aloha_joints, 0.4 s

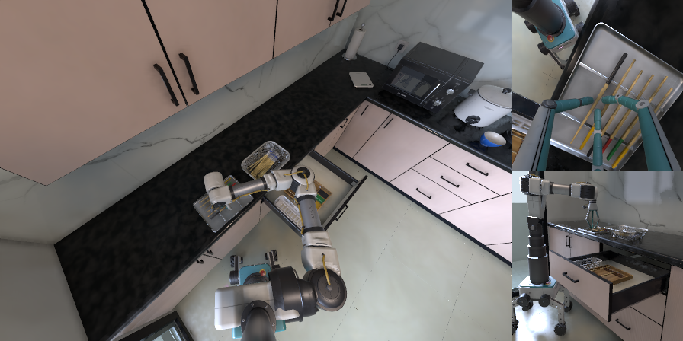R joints 90 10 -89 113 85 -93 66, 455 125 224, 0 0 -100, 81 59 0, 20, tips 0 -16 199, 14 8 199, -14 8 199. Torso joints 282. Base. Camera 126 -12 1161, 49 -6 -87, -12 -99 0
[1.570, 0.182, -1.551, 1.969, 1.485, -1.614, 1.156, 0.11, 0.000, -0.016, 0.199, 0.014, 0.008, 0.199, -0.014, 0.008, 0.199, 0.282, 0.000, 0.000, 0.000]

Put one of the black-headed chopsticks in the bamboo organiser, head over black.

[1.554, 0.182, -1.569, 1.968, 1.459, -1.602, 1.156, 0.11, 0.000, -0.015, 0.199, 0.014, 0.009, 0.199, -0.014, 0.008, 0.199, 0.282, 0.000, 0.000, 0.000]
